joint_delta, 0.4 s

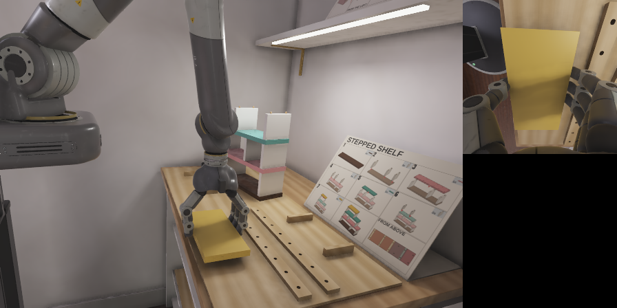R joints 30 39 12 132 -43 13 25, 424 -114 48, 2 0 -100, 99 -16 2, 104, tips 0 -67 176, 30 60 178, 0 60 178, -30 61 178. Torso joints 859. Base. Camera 122 -715 419, 48 84 -25, 88 -48 6

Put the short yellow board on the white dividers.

R539435600497528603450485t500536497i500480499m500479499r500479499 B500500500
